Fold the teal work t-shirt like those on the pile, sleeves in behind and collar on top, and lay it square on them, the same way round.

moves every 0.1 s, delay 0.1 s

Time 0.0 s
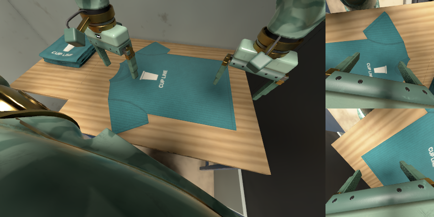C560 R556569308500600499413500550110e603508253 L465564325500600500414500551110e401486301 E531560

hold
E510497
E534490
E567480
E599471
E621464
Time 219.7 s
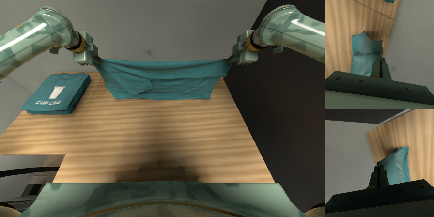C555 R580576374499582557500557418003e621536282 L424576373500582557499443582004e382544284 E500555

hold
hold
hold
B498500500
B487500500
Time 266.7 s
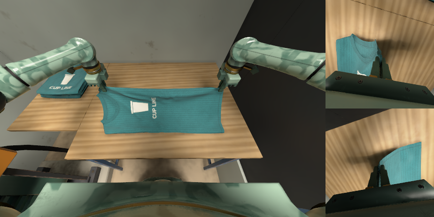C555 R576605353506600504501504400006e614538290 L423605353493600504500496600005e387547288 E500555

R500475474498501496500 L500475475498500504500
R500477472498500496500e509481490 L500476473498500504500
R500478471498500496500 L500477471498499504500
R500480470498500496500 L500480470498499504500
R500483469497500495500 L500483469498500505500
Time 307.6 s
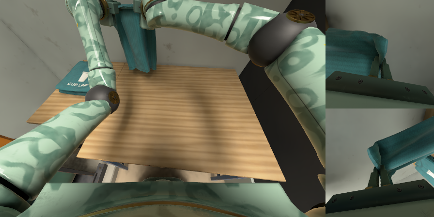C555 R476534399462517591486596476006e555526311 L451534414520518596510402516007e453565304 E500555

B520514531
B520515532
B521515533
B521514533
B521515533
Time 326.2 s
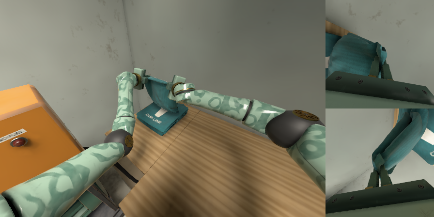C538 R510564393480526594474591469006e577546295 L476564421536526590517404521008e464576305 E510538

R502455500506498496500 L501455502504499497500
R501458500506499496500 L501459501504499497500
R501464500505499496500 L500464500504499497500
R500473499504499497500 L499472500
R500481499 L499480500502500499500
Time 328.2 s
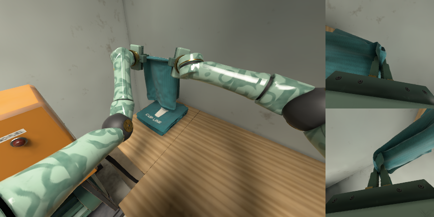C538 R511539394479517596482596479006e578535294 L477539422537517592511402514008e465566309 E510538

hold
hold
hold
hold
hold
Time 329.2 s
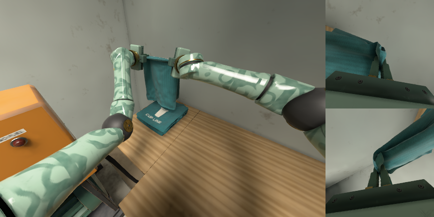C538 R511539394479517596482596479006e578535294 L477539422537517592511402514008e465566309 E510538

hold
hold
hold
hold
hold
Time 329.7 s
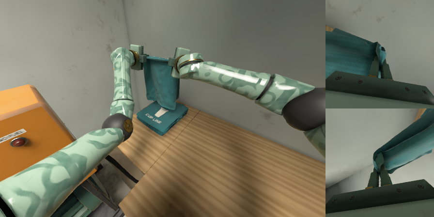C538 R511539394479517596482596479006e578535294 L477539422537517592511402514008e465566309 E510538

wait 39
Le505498499
L499499500e511494498
Le514492497
L500500499e514491497
Le510493497
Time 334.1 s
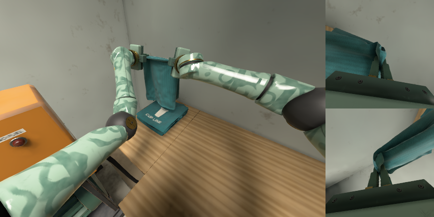C538 R511539394479517596482596479006e578535294 L477539422537517591511402514008e468564309 E510538

hold
hold
hold
hold
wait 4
R501501492 L506499499
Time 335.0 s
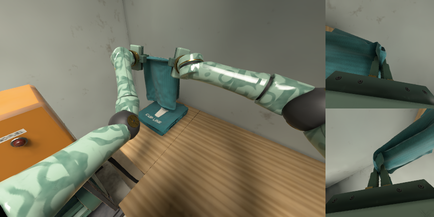C538 R511539394479517596482596479006e578535294 L477539422537517591511402514008e471562308 E510538

R499500483 L507498494e501508498
R482497466e504497499 L486496474e494527494
R460494449 L460493453e482543491
R453491446 L454491447e472541493
R461491455 L463492455e476528495
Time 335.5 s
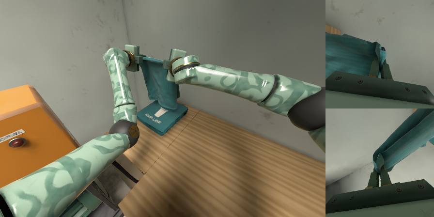C538 R500537377479517596482596479006e577534294 L468537407536517592511402514008e465576305 E510538

R495492493 L497492494
R535492539 L535491540
R554495560 L551496560
R551501557 L548503556
R536503539 L532504539
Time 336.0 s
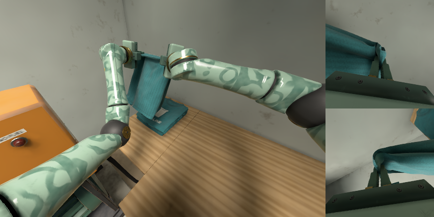C538 R508534387479518596482596478006e579533293 L477534418537518591512402514008e460565310 E510538

R514501512 L509501511
R491498485e502497499 L487498484e505516494
R468495460e498496500 L467495460e507534487
R451496441e489498503 L451496442e504541483
R440503428e476503506 L438503429e500542481
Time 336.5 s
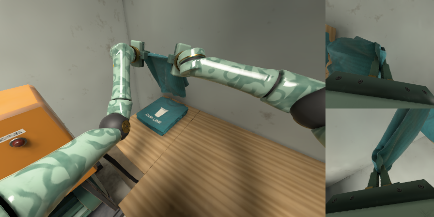C538 R504534383479517596482596479006e578533294 L474534413537517592511402513008e462573307 E510538

R451506442e474505506 L450506442
R500498500e499499500 L498499500
R546491553e522495495 L545492554
R562503568e525502495 L559504567
R555520560e519511496 L551522558
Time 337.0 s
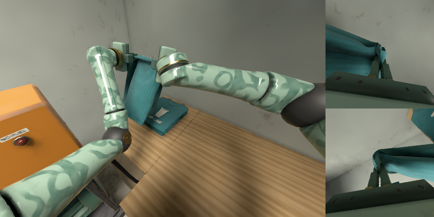C538 R499534376480518596482596479006e577533295 L468533407537517591511402514008e463574307 E510538

R542526547 L537527546
R531524533 L526524532
R525522525 L520522523
R523520522 L519521521
R516540515497501502500 L511540515498499502500
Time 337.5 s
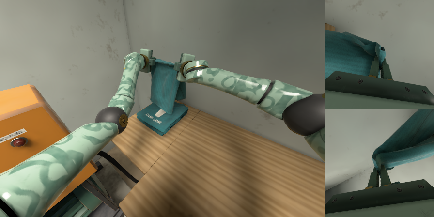C538 R518546400479518596482596478006e580539294 L488546431537517591511402514008e460560312 E510538

R506574504490502507500 L500574503493500505500
R497602495485504511500e490547499 L492602494489500508500
R487623484480506513500e482554496 L483622483486501511500
R481623475478506513500e475553493 L478621474485502512500
R485573479485504508500 L483571480490501508500
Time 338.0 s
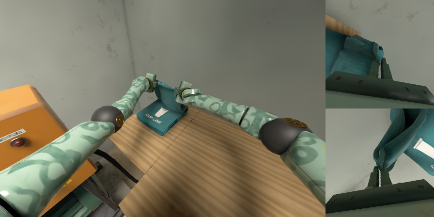C538 R519589401480535592467585460006e574559294 L488589431535535587523407528008e456564312 E510538

R494518488 L492515490
R500499494 L498497495
hold
L499499500
hold
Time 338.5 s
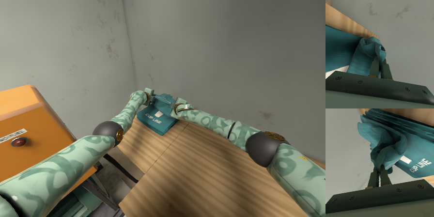C538 R515607395481545587459577451006e571567292 L484607426533545583529411536008e455574309 E510538

hold
hold
hold
hold
L500499500e504498500
Le507497500
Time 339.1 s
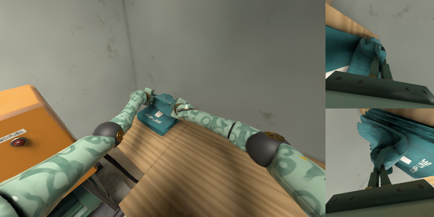C538 R515607395481545587459577451006e571567292 L484607426533545583529411536008e455574309 E510538

hold
Le508497500
hold
L501499499e508495500
Le508494500
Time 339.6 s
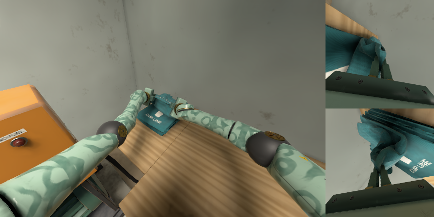C538 R515607395481545587459577451006e571567292 L484607426533545583529411536008e459572308 E510538

L501499499500500500500
hold
hold
hold
R499501497 L498501497499500501500
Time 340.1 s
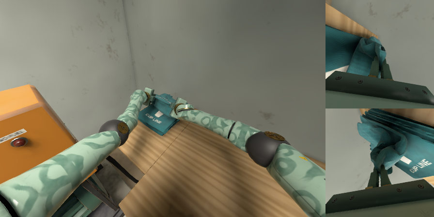C538 R515607395481545587459577451006e571567292 L484607426533545583529411536008e460572308 E510538

R497504495 L496504495
R494507492499501501500 L493507492498500501500
R492509490498501501500 L491510490497500502500e510511492
R490511488498501501500 L489511487497501503500
R489513486497501501500 L488513485496501503500
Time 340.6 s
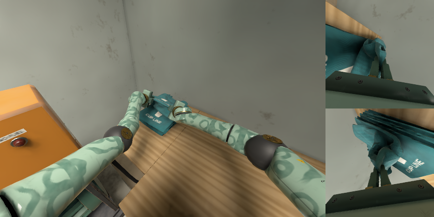C538 R512612391481547586458576450006e570570291 L480611421532549581532414539008e464578304 E510538

R488514486496501501500 L487514485495500503500
R489514486495501502500 L487514485495500504500
R489514486494502503500 L487514485495501504500
R489513487494502503500 L487514485495501503500
R489513486493502502500 L486514484495501503500e498514491
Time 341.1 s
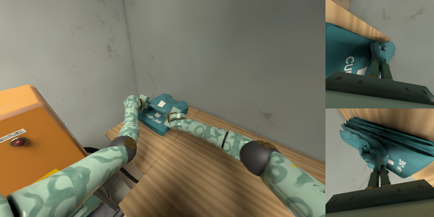C538 R505620384482554582454569444006e567575290 L473619413530558576538420546008e467584300 E510538

R489512486493502502500 L486513484495501504500e495516491
R489510487494502502500 L487510485495500504500e494513492
R491508489494502502500 L490508487496500503500
R494506491495502501500 L492506490497501502500
R496504493497501501500 L495504493497501501500
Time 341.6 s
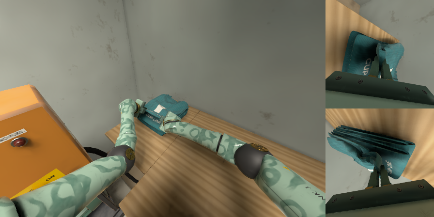C538 R500625377483562576450561439006e564577289 L467625406528565571543426552008e465590296 E510538

L497501496
R500500499 L499500498
L500500500500500501500
hold
hold
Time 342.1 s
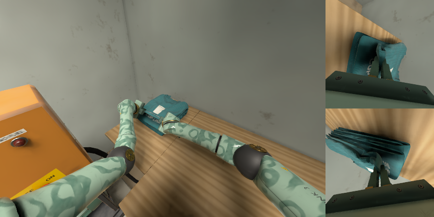C538 R500626377483563576449560439006e564577289 L466626405528566570543427552008e465591295 E510538

L499499499
hold
R499499499500501499500
R499500499 L499500499501500500500
R499501498501501498500 L498500499501500499500
R498501498501502496500 L498501499502499499500
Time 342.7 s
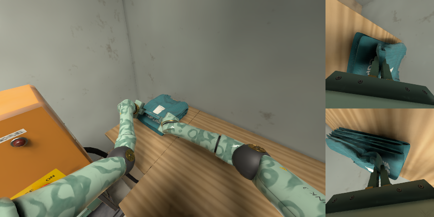C538 R500626377485563576449561439006e563577289 L466626405528565570543426552008e465591295 E510538

R497502497501503495500 L496502498502499499500e495508495
R496503497502503494500 L496502498502500498500e492510495
R497503497502504494500 L495502498503500498500e493509495
R497502497502504494500 L496503498503499498500
R497502496502503493500 L496502498503499498500
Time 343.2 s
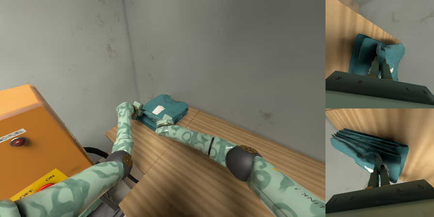C538 R498627375496561579453568444006e556578288 L464627404529561574540422549008e462595292 E510538

R497502496502504493500 L496503498503499498500
R496502497502504494500 L495503498503499498500
R497503497502504494500 L495502498503499498500
R497502496502503494500 L495502498503499498500
R497502496502503495500 L496502498503500499500
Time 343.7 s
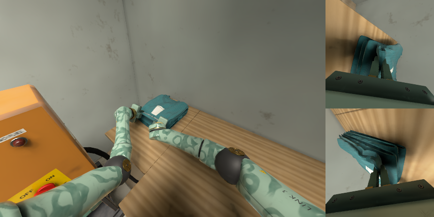C538 R496629374507558581458575450006e549579287 L462628403531556577536418545008e462598290 E510538

R498501498502503495500 L496502498502500499500
R498501498 L497502499501499499500
R499500498501501498500 L497501499
L499500499500500500500
L499500500
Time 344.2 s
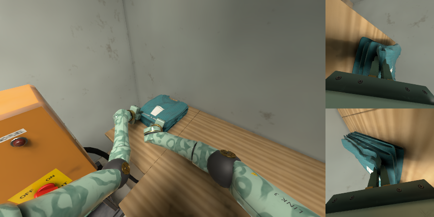C538 R495629373514554583462580454006e543580285 L461629402532552579534416542008e460600289 E510538

hold
hold
hold
R500500499500500500522 L499500499500499501521
hold
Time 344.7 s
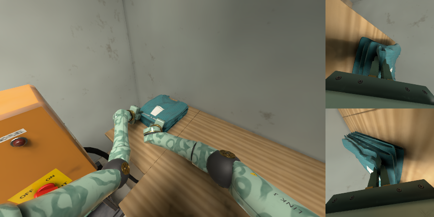C538 R495629373514554583462580454012e543580285 L461628403532551580534415541021e461599289 E510538

hold
L499503501499500500500
R499500498 L498502498
R497500494 L496502494
R495500488 L494502488e497510489
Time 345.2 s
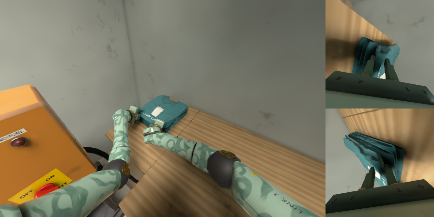C538 R495629372514554583462580454028e544580285 L460629401532552580534416541028e461600287 E510538

R493500481e507504499 L492501482e496514484
R494499478e510506498 L492501479500499501500e498514482
R496499477500499501500 L494500479e498514480
R498496478 L498497480499499501500e495513481
R502492480500499501500 L501493482499499502500e495512483
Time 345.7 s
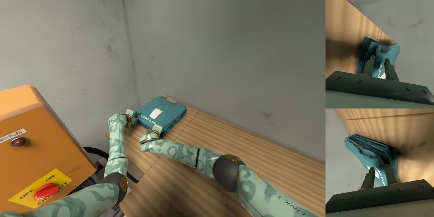C538 R493629362513554583461580454028e548584284 L457628392530552580534416542029e460606280 E510538

R504486481500498502500 L503487484501499502500e497510485
R507482481500498502500 L506482485501499501500e498507487
R509479482500498502500 L507477486500498501500e496506489
R510478483500498502500 L507475487500498501500e496505492
R512479484501498502500 L508477488501499501500e499503494
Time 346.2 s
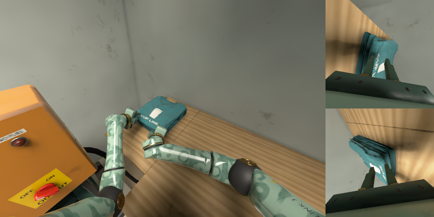C538 R497619351507555583460578452028e562588283 L460618383525553581535417543029e458612271 E510538

R513480486501498502500 L510478490501499501500e499502495
R514482487500498502500 L511479490501498501500e498502497
R515483487500498502500 L511480490501498501500e497502498
R516483487 L512480491501498501500e501501498
R516483487500499502500 L512480491501498501500e504499499
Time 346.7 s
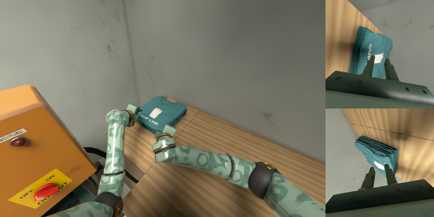C538 R504610344502555584459577451028e572588281 L465607378522552583535417543029e457613269 E510538

R516484487500498502500 L512480490501498501500e502499500
R517485487500498502500 L512480490501498501500e503499500
R518485487500498502500 L512480491501498501500e506498501
R519484488501498502500 L513480491501498501500e504498503
R518486489501498502500 L513481491e499499504
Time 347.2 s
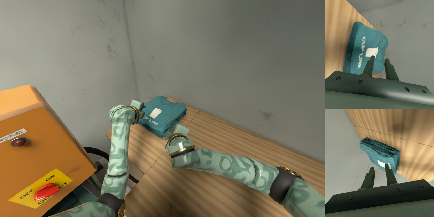C538 R514601336496555584458575449028e586588277 L473595373517550585535417543029e460612269 E510538

R516488490500499502500 L512483492501499500500e496499506
R513490492500499502500 L510486494501499500500e498498505
R510493495500499501500 L507489496501499501500
R507495497 L504494497
L502498499
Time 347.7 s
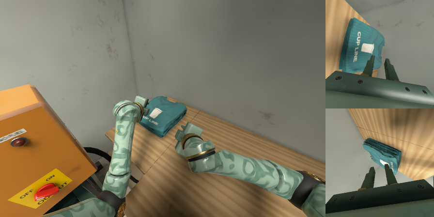C538 R521597333492554583457574448028e594586274 L477589370514549586535416542029e459611271 E510538

hold
hold
L500499499
hold
hold
R500500500
hold
R500500500
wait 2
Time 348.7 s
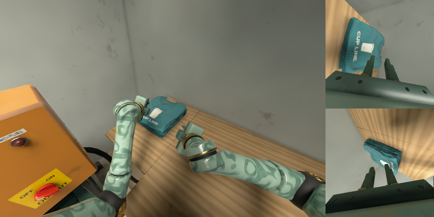C538 R521597333492555584457574448028e594586274 L477589370515549586535416542029e460611271 E510538

R501497499500500500540 L500497500500500500540
R503495498500500500540 L500493500500500500540
R505493497500500500540 L500488499500500500540
R507490496500500500540 L500484499500500500540e500494511
R509488495500500500540 L500481500500500500536e496493514
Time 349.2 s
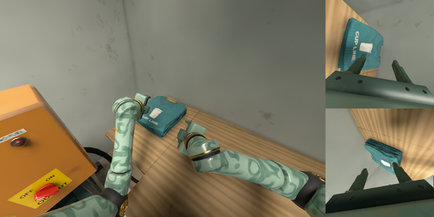C538 R523594332492554584457574448101e596585274 L477584370515549586535416542103e461610274 E510538

R509487495 L499479500e501491515
R509486495 L500478499e507490513
R510486495 L501478499e504490514
R509488495 L500480500e498491515
R507489496 L499483500e499492513
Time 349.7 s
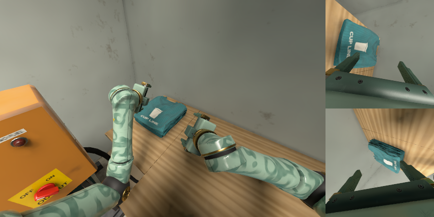C538 R528587329492555583457574448110e599583273 L477574370515549586535416542110e462606280 E510538

R506492497 L499487500
R504494498 L500491500
R502497498 L500495499
hold
hold
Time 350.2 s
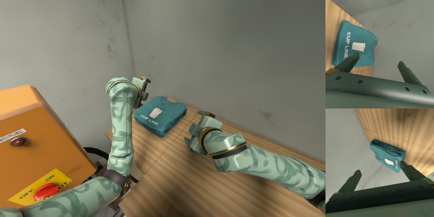C538 R530584328492555583457574448110e601581273 L477569370515549586535416542110e462602284 E510538

hold
hold
L500499500
hold
hold
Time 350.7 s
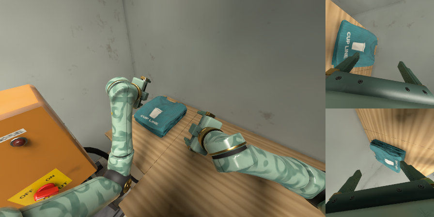C538 R530584328492555583457574448110e601581273 L477568370515549586535416542110e462602284 E510538

hold
hold
hold
hold
hold
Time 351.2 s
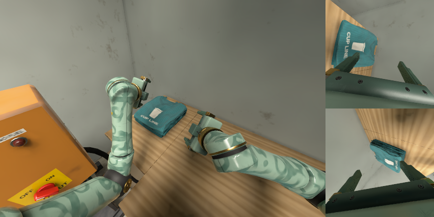C538 R530584328492555583457574448110e601581273 L477569370515549586535416542110e462602284 E510538

done
